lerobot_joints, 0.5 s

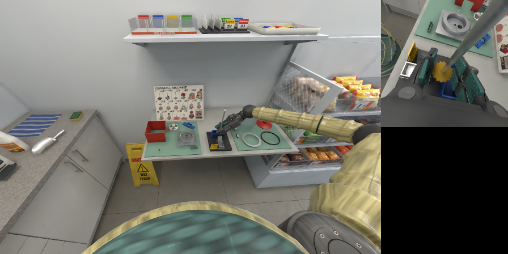R joints 84 74 76 100 134 50 -78, 701 -374 115, 14 71 -69, 98 -19 0, 40. Torso joints 770. Base. Head -14 44. Camera 130 -21 762, 70 -17 -70, -24 -97 0
{"j1.pos": 84.2, "j2.pos": 73.8, "j3.pos": 76.4, "j4.pos": 99.7, "j5.pos": 133.5, "j6.pos": 49.9, "j7.pos": -77.7, "grip.pos": 35, "t1.pos": 769.8, "forward.pos": 0.0, "left.pos": 0.0, "turn_left.pos": 0.0, "pan.pos": -13.9, "tilt.pos": 44.0}

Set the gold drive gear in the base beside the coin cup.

{"j1.pos": 84.9, "j2.pos": 73.7, "j3.pos": 75.2, "j4.pos": 99.6, "j5.pos": 134.2, "j6.pos": 49.5, "j7.pos": -78.3, "grip.pos": 44, "t1.pos": 768.2, "forward.pos": 0.0, "left.pos": 0.0, "turn_left.pos": 0.0, "pan.pos": -13.9, "tilt.pos": 44.0}
